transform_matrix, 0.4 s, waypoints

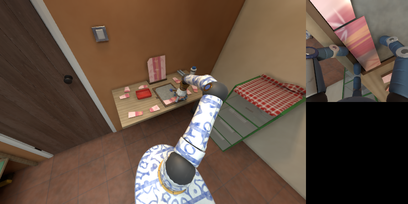R 562 -308 815, 13 0 -99, 59 -81 7, 62, tips 0 -28 132, 53 30 147, -24 15 133. Base. Camera 15 126 1498, 64 -22 -74, -32 -95 0
matrix: 0.800 0.587 0.129 0.562 0.591 -0.807 0.002 -0.308 0.105 0.074 -0.992 0.815; gripper: 0.062; thumb: 0.000 -0.028 0.132; index: 0.053 0.030 0.147; middle: -0.024 0.015 0.133
base: 0.000 0.000 0.000

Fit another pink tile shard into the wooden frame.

matrix: 0.799 0.587 0.129 0.562 0.591 -0.806 0.002 -0.308 0.105 0.075 -0.992 0.819; gripper: 0.059; index: 0.049 0.028 0.147; middle: -0.024 0.015 0.132
